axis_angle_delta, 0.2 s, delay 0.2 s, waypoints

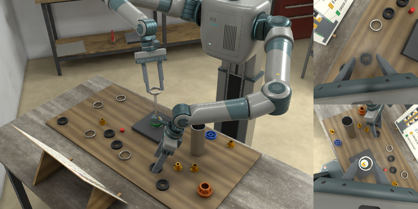R 565 -63 1132, 22 32 -92, 82 -57 0, 51. L 764 107 950, 23 -32 -92, -82 -58 0, 77. Base. Camera 1461 748 1913, -60 -54 -58, -65 76 -4

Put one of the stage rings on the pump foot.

right position: 0.0 0.0 -2.0; rotation: 0.95 -0.09 0.30 0.2; gripper: 4.1
left position: 0.0 0.0 -0.8
base: 0.0 0.0 0.0
